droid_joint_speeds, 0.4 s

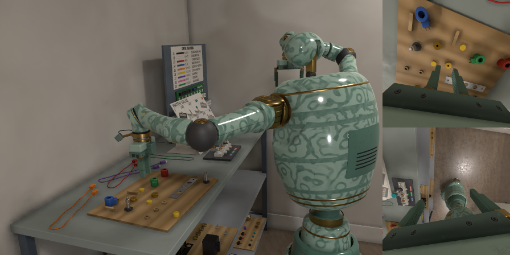R joints 140 50 -95 107 -107 135 -135, 408 -236 332, 0 0 -100, -57 -82 0, 110. L joints 110 106 -94 98 128 -117 68, 308 617 111, 2 -1 -100, 60 -80 2, 28. Torso joints 284. Base. Camera -752 1056 537, 83 -51 -23, -53 -85 -6

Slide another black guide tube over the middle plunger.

[0.00, 0.00, 0.00, 0.00, 0.00, 0.00, 0.00, 0.00, 0.13, 0.03, -0.09, -0.71, -0.12, 0.01, -0.75, 0.75, -0.001, 0.000, 0.000, 0.000]
